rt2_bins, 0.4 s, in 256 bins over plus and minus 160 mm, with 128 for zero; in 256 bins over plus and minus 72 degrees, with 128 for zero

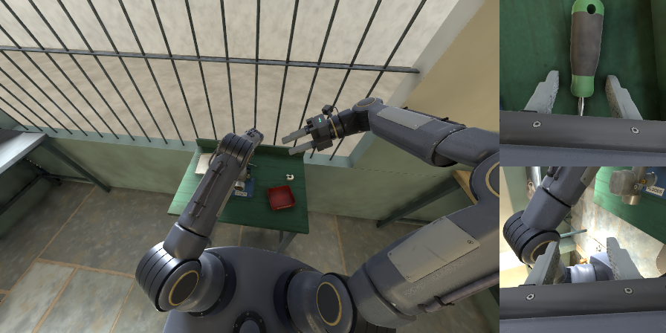R 446 -56 1151, -15 85 -51, 18 -48 -86, 55. L 650 162 796, 8 37 -93, 98 -22 0, 55. Base. Head 9 52. Camera 48 11 1534, 61 10 -79, 15 -99 0

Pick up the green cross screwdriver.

0 128 128 128 128 128 128 127 128 128 128 128 128 128 254 128 128 128 128 128
